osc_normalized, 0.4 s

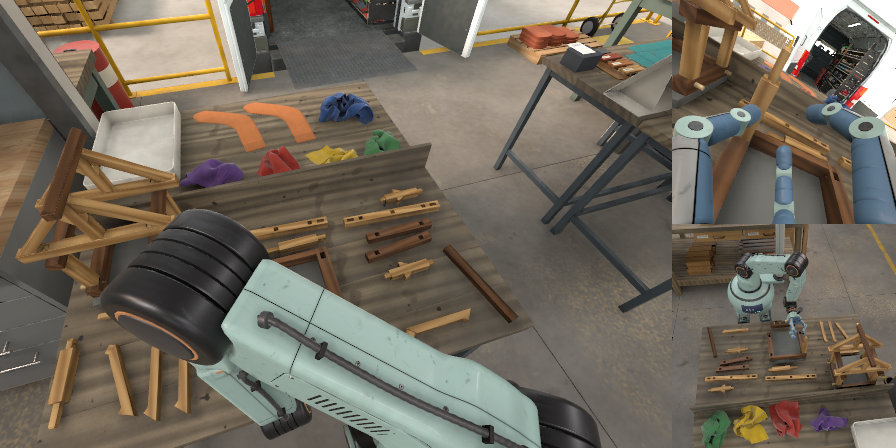R 383 263 931, 100 6 -4, 5 -100 -2, 51, tips 0 -34 146, 29 17 147, -29 17 147. Base. Head -17 53. Camera 43 188 1526, 58 -18 -80, -30 -96 0

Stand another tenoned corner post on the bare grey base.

[-0.058, -0.269, 0.146, 0.342, -0.036, -0.461, 0.28, 0.000, 0.000, 0.000, 0.000, 0.000, 0.000, 0.000, 0.000, 0.000, 0.000, 0.000, 0.000, 0.000, 0.000]
